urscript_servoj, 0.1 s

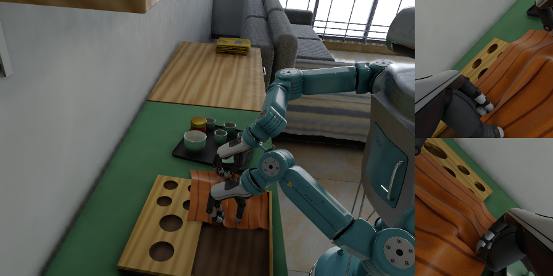R joints 96 12 -88 85 -137 83 -97, 631 -16 12, 1 0 -100, 99 -13 1, 0, tips 15 43 120, 18 52 123, 4 57 122. L joints 72 32 -49 93 40 -79 34, 657 176 27, 1 0 -100, -99 17 -1, 27, tips 16 -10 125, 21 -51 126, 4 -53 125. Torso joints 155. Base. Camera 752 817 659, -5 -85 -52, -100 3 6
servoj([1.6703, 0.2071, -1.5419, 1.4795, -2.3976, 1.4494, -1.6845]) # right
rq_move(255) # right
set_thumb([0.015, 0.043, 0.120]) # right
set_index([0.018, 0.052, 0.123]) # right
set_middle([0.004, 0.057, 0.122]) # right
servoj([1.2590, 0.5546, -0.8554, 1.6265, 0.6921, -1.3855, 0.5936]) # left
rq_move(183) # left
set_thumb([0.016, -0.010, 0.125]) # left
set_index([0.021, -0.051, 0.126]) # left
set_middle([0.004, -0.053, 0.125]) # left
set_torso([0.155])
set_base([0.000, 0.000, 0.0000])

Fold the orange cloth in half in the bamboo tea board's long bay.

servoj([1.6651, 0.2081, -1.5465, 1.4719, -2.3966, 1.4456, -1.6880]) # right
set_thumb([0.018, 0.061, 0.112]) # right
set_index([0.019, 0.034, 0.116]) # right
set_middle([0.004, 0.053, 0.121]) # right
servoj([1.2522, 0.5552, -0.8582, 1.6229, 0.6897, -1.3793, 0.5923]) # left
rq_move(193) # left
set_index([0.021, -0.047, 0.124]) # left
set_middle([0.004, -0.049, 0.125]) # left
set_base([0.000, 0.000, -0.0003])
